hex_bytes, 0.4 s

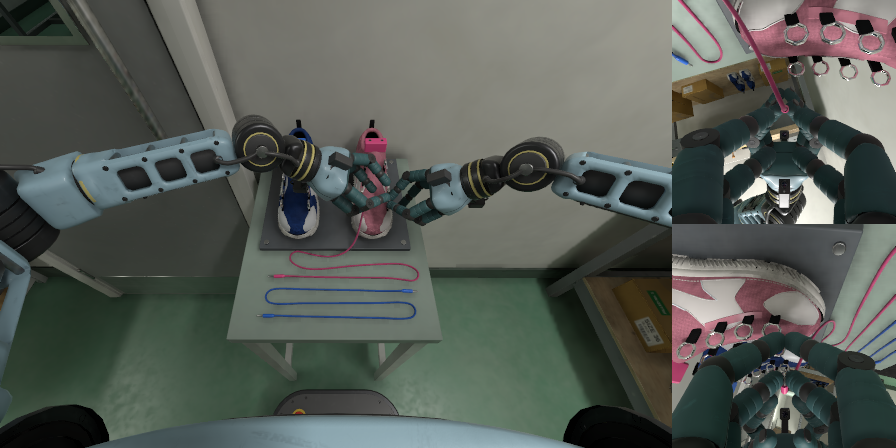R 121 430 341, -67 70 25, -8 26 -96, 0, tips 19 -6 131, 19 7 131, -19 8 131, -19 -8 131. L 72 388 333, 82 57 8, 9 -26 96, 14, tips 19 15 131, 19 -15 131, -19 -15 131, -19 15 131. Base. Head 0 55. Camera 1370, 0 83 56, 100 0 0

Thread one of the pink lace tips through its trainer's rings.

8027FB803800800800FFF80080080080080080080080080080080080081D80B8937F57ED7F2DFF800800800800800800800800800800800800800800800800800
